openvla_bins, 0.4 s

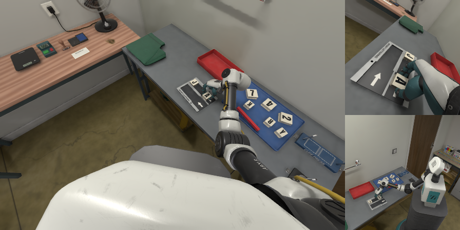R 214 -122 794, -13 52 84, -57 -73 37, 36, tips 15 21 124, 24 72 125, 6 72 125, -10 43 56, -22 42 51. Base. Head 10 62. Camera 683, -1 -44 -90

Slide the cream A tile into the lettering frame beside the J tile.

128 128 128 128 127 128 100 127 118 130 128 134 129 128 134 129 128 128 128 128 128 128 128 128 128 128 128
